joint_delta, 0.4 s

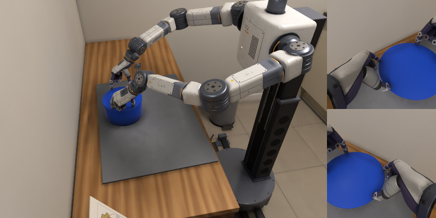R joints 71 42 -82 79 59 -45 53, 698 -206 132, 2 27 -96, 100 -5 1, 55, tips 15 -1 124, 15 94 125, 6 44 74, -10 41 66, -21 39 59. L joints 76 11 -89 63 52 -49 67, 707 -43 132, 0 -27 -96, -100 4 -1, 55, tips 15 1 125, 15 -94 125, 6 -44 74, -10 -40 66, -21 -39 60. Torso joints 763. Base. Camera 739 955 935, -17 -75 -64, -97 23 -1

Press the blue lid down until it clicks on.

R483486498471497521491501t500500500i500500500m500500500r500500499l501500500 L481487498469494521490500t500500500i500500500m500500500r500500500l500499500 B500500500
